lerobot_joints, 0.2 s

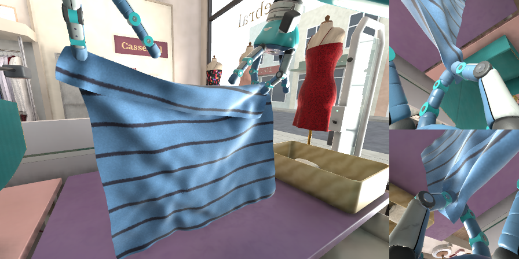R joints 72 70 -42 103 95 -100 39, 471 -303 1138, 17 12 -98, 97 17 19, 0, tips 0 -5 122, 90 0 113, 0 8 122, -90 0 114. L joints 103 30 -59 95 93 -106 98, 415 22 1179, 23 4 -97, -96 -18 -23, 0, tips 0 5 121, 92 0 112, 0 -7 122, -92 0 112. Torso joints 481. Base. Head -20 12. Camera 163 -32 1128, 92 -34 -21, -34 -94 0
{"right_j1.pos": 71.9, "right_j2.pos": 69.9, "right_j3.pos": -41.8, "right_j4.pos": 103.3, "right_j5.pos": 95.3, "right_j6.pos": -99.9, "right_j7.pos": 39.4, "right_grip.pos": 0, "right_thumb_x.pos": 0.0, "right_thumb_y.pos": -5.4, "right_thumb_z.pos": 122.2, "right_index_x.pos": 89.8, "right_index_y.pos": 0.0, "right_index_z.pos": 113.2, "right_middle_x.pos": 0.0, "right_middle_y.pos": 7.9, "right_middle_z.pos": 121.9, "right_ring_x.pos": -90.3, "right_ring_y.pos": 0.0, "right_ring_z.pos": 113.7, "left_j1.pos": 102.7, "left_j2.pos": 29.6, "left_j3.pos": -59.3, "left_j4.pos": 95.3, "left_j5.pos": 93.1, "left_j6.pos": -106.3, "left_j7.pos": 98.0, "left_grip.pos": 0, "left_thumb_x.pos": 0.0, "left_thumb_y.pos": 4.7, "left_thumb_z.pos": 121.4, "left_index_x.pos": 92.1, "left_index_y.pos": 0.0, "left_index_z.pos": 112.1, "left_middle_x.pos": 0.0, "left_middle_y.pos": -7.5, "left_middle_z.pos": 121.6, "left_ring_x.pos": -92.2, "left_ring_y.pos": 0.0, "left_ring_z.pos": 112.1, "t1.pos": 480.7, "forward.pos": 0.0, "left.pos": 0.0, "turn_left.pos": 0.0, "pan.pos": -20.1, "tilt.pos": 12.1}

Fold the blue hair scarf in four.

{"right_j1.pos": 73.2, "right_j2.pos": 67.7, "right_j3.pos": -43.3, "right_j4.pos": 100.8, "right_j5.pos": 91.6, "right_j6.pos": -99.3, "right_j7.pos": 38.7, "right_grip.pos": 0, "right_thumb_x.pos": 0.0, "right_thumb_y.pos": 2.0, "right_thumb_z.pos": 117.9, "right_index_x.pos": 89.9, "right_index_y.pos": 0.0, "right_index_z.pos": 113.2, "right_middle_x.pos": 0.0, "right_middle_y.pos": -1.4, "right_middle_z.pos": 116.7, "right_ring_x.pos": -90.2, "right_ring_y.pos": 0.0, "right_ring_z.pos": 113.8, "left_j1.pos": 105.1, "left_j2.pos": 30.8, "left_j3.pos": -63.7, "left_j4.pos": 91.4, "left_j5.pos": 93.4, "left_j6.pos": -102.5, "left_j7.pos": 92.9, "left_grip.pos": 0, "left_thumb_x.pos": 0.0, "left_thumb_y.pos": -1.9, "left_thumb_z.pos": 116.9, "left_index_x.pos": 92.0, "left_index_y.pos": 0.0, "left_index_z.pos": 112.2, "left_middle_x.pos": 0.0, "left_middle_y.pos": 2.3, "left_middle_z.pos": 116.1, "left_ring_x.pos": -91.3, "left_ring_y.pos": 0.0, "left_ring_z.pos": 111.8, "t1.pos": 480.9, "forward.pos": 0.0, "left.pos": 0.0, "turn_left.pos": 0.0, "pan.pos": -20.0, "tilt.pos": 12.2}
